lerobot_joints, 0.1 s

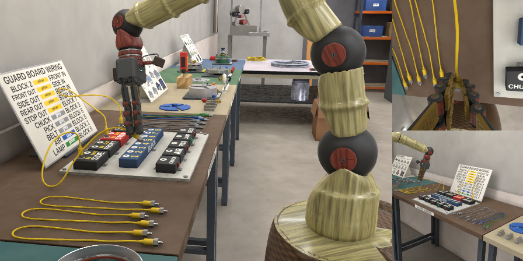R joints 39 10 20 82 14 81 -18, 481 -280 1029, -2 33 -94, -43 -86 -29, 12. Torso joints 91. Base. Camera 573 812 1322, -22 -94 -27, -97 22 1
{"j1.pos": 39.3, "j2.pos": 10.2, "j3.pos": 20.0, "j4.pos": 82.4, "j5.pos": 14.3, "j6.pos": 81.0, "j7.pos": -18.3, "grip.pos": 9, "t1.pos": 90.5, "forward.pos": 0.0, "left.pos": 0.0, "turn_left.pos": 0.0}

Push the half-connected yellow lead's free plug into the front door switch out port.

{"j1.pos": 42.9, "j2.pos": 8.4, "j3.pos": 19.9, "j4.pos": 81.6, "j5.pos": 15.8, "j6.pos": 74.3, "j7.pos": -23.3, "grip.pos": 0, "t1.pos": 90.5, "forward.pos": 0.0, "left.pos": -0.1, "turn_left.pos": 0.0}
